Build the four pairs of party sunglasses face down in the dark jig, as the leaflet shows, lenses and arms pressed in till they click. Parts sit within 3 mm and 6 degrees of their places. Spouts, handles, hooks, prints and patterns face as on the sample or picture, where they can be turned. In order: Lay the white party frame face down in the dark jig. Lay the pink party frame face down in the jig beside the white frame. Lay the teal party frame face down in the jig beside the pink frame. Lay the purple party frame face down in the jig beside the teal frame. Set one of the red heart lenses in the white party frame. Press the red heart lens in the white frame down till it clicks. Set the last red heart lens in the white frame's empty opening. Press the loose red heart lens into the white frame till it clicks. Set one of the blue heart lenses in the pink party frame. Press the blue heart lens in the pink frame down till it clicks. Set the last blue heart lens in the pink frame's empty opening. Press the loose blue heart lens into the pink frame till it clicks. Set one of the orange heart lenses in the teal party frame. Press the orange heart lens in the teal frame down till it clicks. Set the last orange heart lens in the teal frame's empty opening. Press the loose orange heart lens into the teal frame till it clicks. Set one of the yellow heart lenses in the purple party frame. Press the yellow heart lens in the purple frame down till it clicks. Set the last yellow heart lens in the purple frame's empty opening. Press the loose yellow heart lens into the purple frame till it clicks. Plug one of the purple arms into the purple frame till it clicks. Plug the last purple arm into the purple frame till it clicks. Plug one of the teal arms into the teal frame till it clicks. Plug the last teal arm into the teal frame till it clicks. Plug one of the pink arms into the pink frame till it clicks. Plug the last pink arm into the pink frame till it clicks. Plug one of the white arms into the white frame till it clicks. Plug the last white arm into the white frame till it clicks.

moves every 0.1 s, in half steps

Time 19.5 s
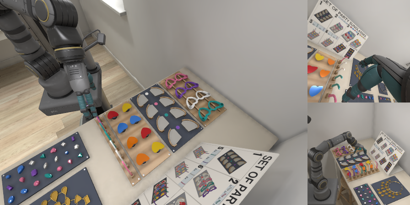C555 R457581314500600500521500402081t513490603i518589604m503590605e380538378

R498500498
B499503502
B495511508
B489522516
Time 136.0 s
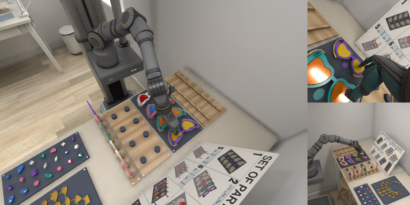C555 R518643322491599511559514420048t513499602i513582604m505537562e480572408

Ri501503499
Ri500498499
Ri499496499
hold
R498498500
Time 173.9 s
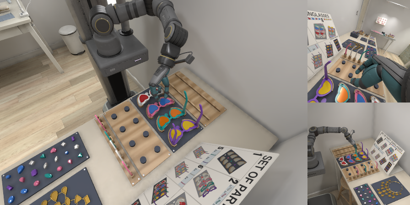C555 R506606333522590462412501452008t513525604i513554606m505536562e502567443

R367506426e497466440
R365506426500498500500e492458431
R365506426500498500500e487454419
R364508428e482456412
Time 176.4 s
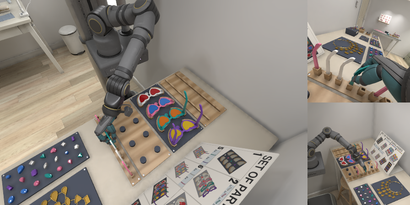C555 R460629301522590462414500450000t513531605i514545606m505536562e494561403

R498478500t501506497i501493497m500500498
R500454500m500500497
R502426500t501508498i502492498
R524418511i501493498m500500497
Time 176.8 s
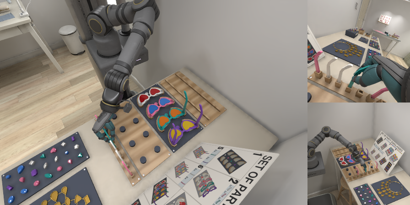C555 R460622301522590462414500449000t513531604i514544606m505536560e494559405

R557430529502502502500m500500497e526504559
R590454548i501492497e538524578
R612480559e541538587
R621494563m500500498e536542590
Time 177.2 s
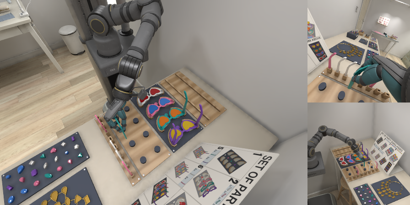C555 R474614308521590463413500450000t513531605i514544606m505536557e498560415

R625504564
R625508564
R625512566
R616518560
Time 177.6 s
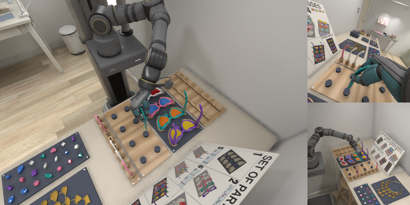C555 R494616319521590463413500450000t513531605i514544606m505536555e502567428

R599526552500500502500
R574532538
R548532525
R526526514
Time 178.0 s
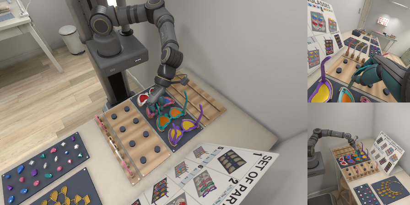C555 R505621325520590462413498450000t513531605i514544606m505536555e503572434

hold
R502508500
hold
hold
hold
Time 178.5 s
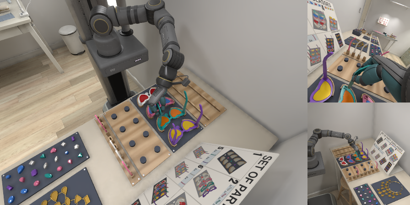C555 R506622326520590462413499450000t513531605i514544606m505536555e503574435

R501502488502504498500e501510484
R505504478504508499500
R505508477504508499500
R503510484
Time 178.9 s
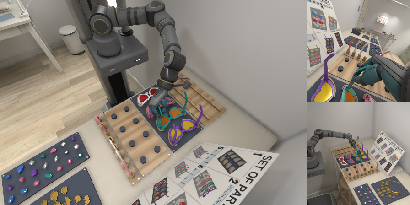C555 R507623323519591463412500453000t513531605i514544606m505536555e504575432

R502512492
R500514498
R500514498
hold
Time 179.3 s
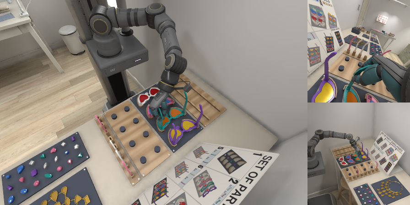C555 R507625323519591464411500454000t513531605i514544606m505536555e504576430

R498506500
Rt502508498i501493498m500501499
hold
hold
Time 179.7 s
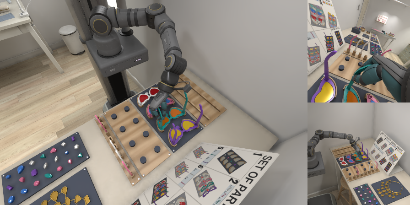C555 R507625323519591463411500454000t513532605i514545606m505537555e504576430

hold
R498506498500498500500t501510496i501490496m500500501
R498508498500494500500t502517493i502484493
R498514498500492500500t503524489i504477489m500500499
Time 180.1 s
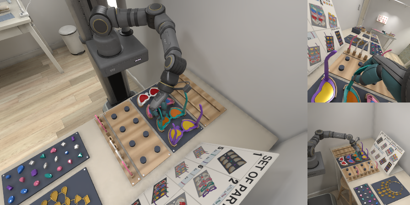C555 R507626323520591463412500453000t514532605i514544606m505537555e504576431

R498520498500492500500i504477488
R498524498502494500500
R498528498502494500500m500500499
R500526498t502523489
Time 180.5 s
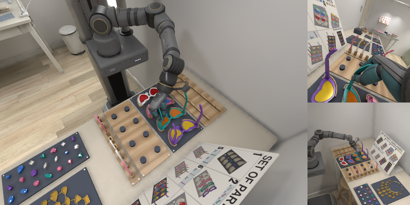C555 R507627323521591464414500449000t515532604i514543605m505537554e504576431

Rt501523490i505477488
hold
hold
R500512498504506501500
R500504498504510501500t500518493i503482492
